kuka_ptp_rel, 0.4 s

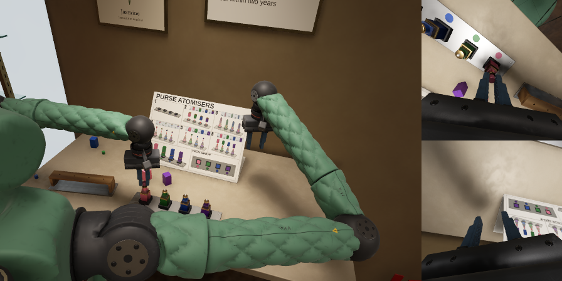R joints -24 82 46 114 91 -112 20, 529 -665 1032, 0 0 -100, 0 100 0, 40. L joints 93 2 -87 115 -86 92 -68, 454 -257 951, 0 0 -100, 2 100 0, 12. Torso joints 565. Base. Camera -342 -317 1638, 82 -17 -54, -16 -99 6

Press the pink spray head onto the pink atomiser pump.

R: PTP_REL {A1 -0.03, A2 0.07, A3 -0.06, A4 -0.09, A5 0.02, A6 0.08, A7 -0.04}
L: PTP_REL {A1 -0.39, A2 -0.04, A3 -0.52, A4 -0.16, A5 -0.55, A6 -0.30, A7 -0.16}
L: GRIP(0.0)
